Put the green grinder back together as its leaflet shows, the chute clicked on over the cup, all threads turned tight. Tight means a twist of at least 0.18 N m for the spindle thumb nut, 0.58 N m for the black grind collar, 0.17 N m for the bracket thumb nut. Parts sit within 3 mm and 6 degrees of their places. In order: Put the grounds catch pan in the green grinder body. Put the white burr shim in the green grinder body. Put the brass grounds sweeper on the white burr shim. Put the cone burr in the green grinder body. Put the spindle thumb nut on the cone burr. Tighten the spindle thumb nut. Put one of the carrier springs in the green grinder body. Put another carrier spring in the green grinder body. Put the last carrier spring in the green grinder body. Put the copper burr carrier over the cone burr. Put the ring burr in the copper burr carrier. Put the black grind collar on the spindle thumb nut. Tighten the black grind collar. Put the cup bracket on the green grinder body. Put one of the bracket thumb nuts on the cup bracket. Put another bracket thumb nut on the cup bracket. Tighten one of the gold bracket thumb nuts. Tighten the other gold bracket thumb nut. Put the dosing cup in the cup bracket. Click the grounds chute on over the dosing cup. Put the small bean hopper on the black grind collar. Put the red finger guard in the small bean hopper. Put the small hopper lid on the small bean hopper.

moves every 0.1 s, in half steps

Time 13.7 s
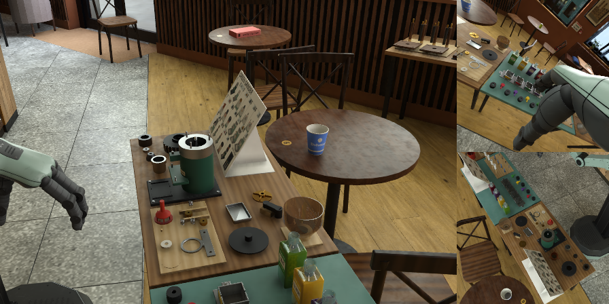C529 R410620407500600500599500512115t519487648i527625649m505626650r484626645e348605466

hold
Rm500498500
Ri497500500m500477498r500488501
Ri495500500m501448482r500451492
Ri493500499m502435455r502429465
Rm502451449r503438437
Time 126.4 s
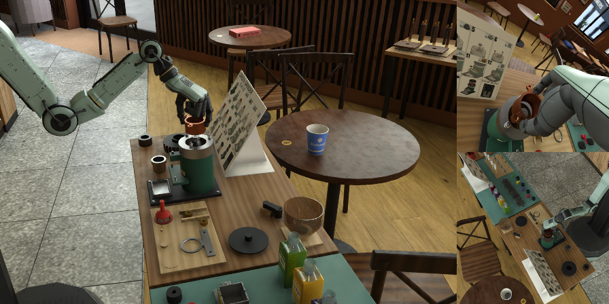C529 R466657581500600501596500472039t519516649i520596650m508554576r486551567e365642559

R499512495
hold
hold
hold
hold
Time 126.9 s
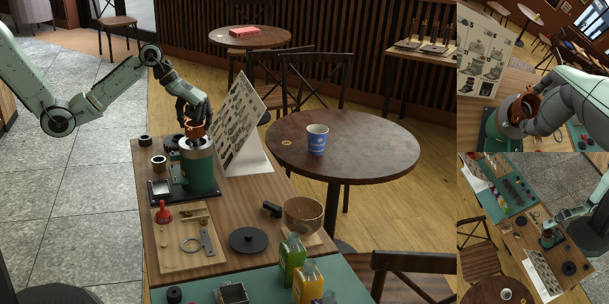C529 R466659580500600500596500472039t519516649i520596650m508554576r486551567e364642559

R500502500501498503500
R501510498
R499514497502500501500
R498514499
R498514499
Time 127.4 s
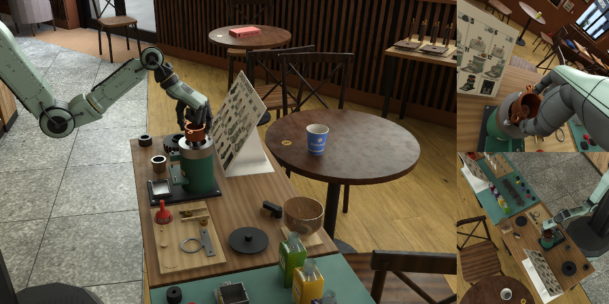C529 R466662580499600501596501473039t519516649i520596650m508554576r486551567e363643558

R498516499
R500516500
R500514500
R500514500
R498514499
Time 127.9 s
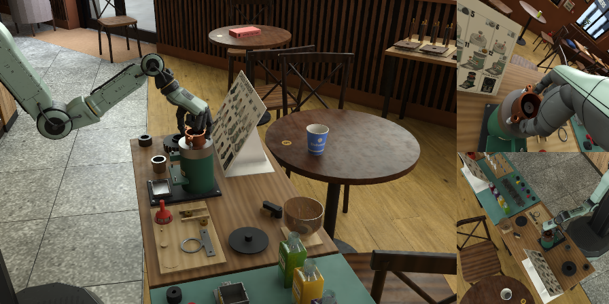C529 R466668580499600501596501473039t519516649i520596650m508554576r486551567e361643557

R498512499
R500512500
hold
hold
hold
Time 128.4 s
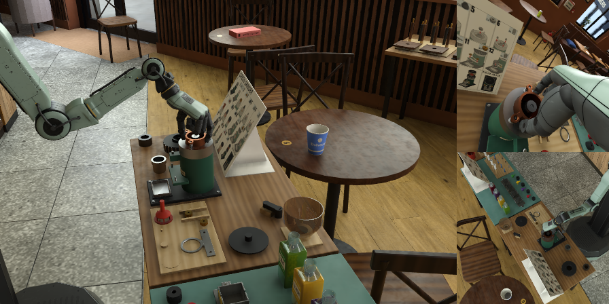C529 R466670580499600501596501473039t520516649i520596650m508554576r486551567e360644557

R498500499t503527495i502474495r500501500
Rt501509499i501491499r500501500
Rt500499500i500501500r500499500
Rr500499500
R500498500t499499500
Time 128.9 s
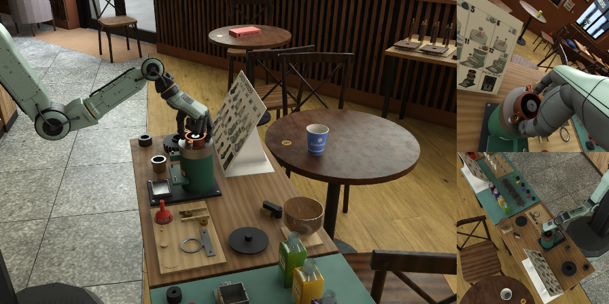C529 R466670580499600501596501473043t520514649i520598650m508554576r486551567e360644557

Ri501500500
Rt500498500i500502500
Rt500493500i500507500m500499504r500499504
Rt500492500i499508500m500499508r501499506
Rt500496500i499504500m500498509r501498509
Ri499500500m500500508
